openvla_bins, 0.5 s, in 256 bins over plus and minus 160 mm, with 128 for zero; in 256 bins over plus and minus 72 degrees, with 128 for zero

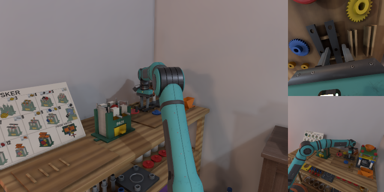R 4 70 1408, 0 97 25, -79 -16 59, 38. Base. Camera 464, 0 -97 -26

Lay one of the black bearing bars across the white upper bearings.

126 115 122 128 128 128 1 128 128 128
